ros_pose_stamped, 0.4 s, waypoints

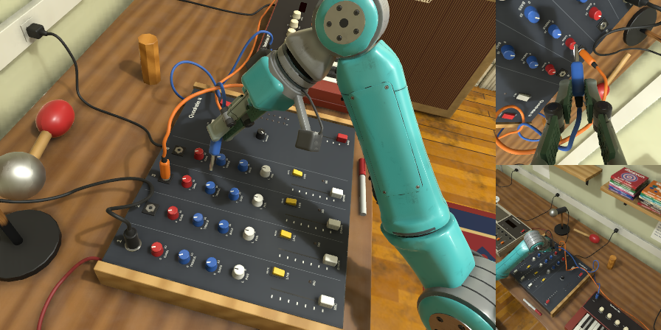R 887 -284 184, 55 13 -83, 56 68 47, 14. Camera 808 95 576, 6 -64 -77, -97 -23 12
pose: {position: {x: 0.8875, y: -0.2844, z: 0.1837}, orientation: {x: 0.363, y: 0.884, z: 0.170, w: 0.239}}
gripper: {position: 0.0142}

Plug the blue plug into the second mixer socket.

pose: {position: {x: 0.9147, y: -0.2162, z: 0.1652}, orientation: {x: 0.129, y: 0.935, z: 0.039, w: 0.327}}
gripper: {position: 0.0000}
